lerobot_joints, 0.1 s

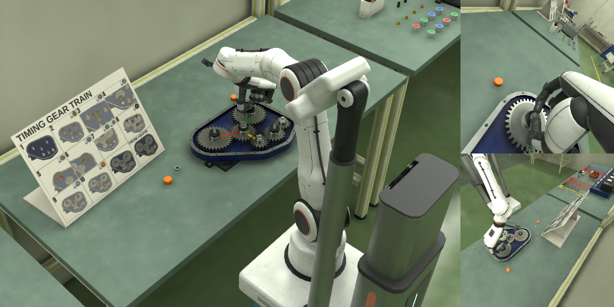R joints 19 15 105 -60 63 77, 564 -297 64, 2 1 -100, 2 -100 -1, 1, tips 26 51 154, 31 82 156, 9 64 89, -14 61 79, -31 60 72. Torso joints 370. Base. Camera -487 934 1322, 51 -54 -67, -73 -68 0
{"j1.pos": 19.2, "j2.pos": 14.5, "j3.pos": 104.9, "j4.pos": -60.4, "j5.pos": 63.3, "j6.pos": 77.1, "grip.pos": 1, "thumb_x.pos": 25.9, "thumb_y.pos": 50.9, "thumb_z.pos": 153.7, "index_x.pos": 30.6, "index_y.pos": 82.3, "index_z.pos": 156.5, "middle_x.pos": 8.8, "middle_y.pos": 64.4, "middle_z.pos": 88.8, "ring_x.pos": -14.3, "ring_y.pos": 61.1, "ring_z.pos": 79.4, "little_x.pos": -31.2, "little_y.pos": 59.6, "little_z.pos": 72.3, "t1.pos": 370.3, "forward.pos": 0.0, "left.pos": 0.0, "turn_left.pos": 0.0}

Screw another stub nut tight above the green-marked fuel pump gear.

{"j1.pos": 17.1, "j2.pos": 22.8, "j3.pos": 93.3, "j4.pos": -63.7, "j5.pos": 85.2, "j6.pos": 85.5, "grip.pos": 0, "thumb_x.pos": 30.7, "thumb_y.pos": 69.9, "thumb_z.pos": 143.7, "index_x.pos": 29.9, "index_y.pos": 61.0, "index_z.pos": 143.4, "middle_x.pos": 8.8, "middle_y.pos": 64.5, "middle_z.pos": 88.7, "ring_x.pos": -14.5, "ring_y.pos": 61.5, "ring_z.pos": 79.2, "little_x.pos": -30.6, "little_y.pos": 59.5, "little_z.pos": 72.4, "t1.pos": 370.2, "forward.pos": 0.1, "left.pos": 0.0, "turn_left.pos": 0.0}
